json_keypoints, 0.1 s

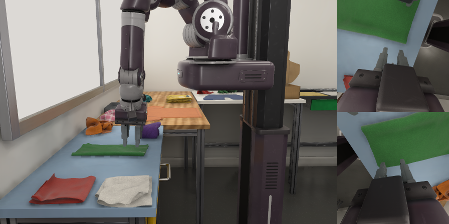R 320 -31 851, 4 2 -100, 100 -8 4, 40. L 310 97 862, 5 -20 -98, -100 2 -6, 30. Base. Camera 183 993 1136, 0 -98 -19, -100 0 -1
{"right": {"points": [314.5, -34.0, 970.6, 289.7, -28.8, 849.5, 349.4, -33.7, 851.9]}, "left": {"points": [303.9, 121.1, 979.3, 285.5, 97.3, 860.4, 335.4, 96.2, 863.5]}, "base": [0.0, 0.0, 0.000]}

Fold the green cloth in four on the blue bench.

{"right": {"points": [284.7, -40.4, 960.5, 262.3, -36.4, 839.2, 319.1, -40.1, 842.0]}, "left": {"points": [285.7, 92.5, 961.9, 267.1, 71.2, 842.7, 317.0, 69.7, 845.7]}, "base": [0.1, -0.1, 0.000]}
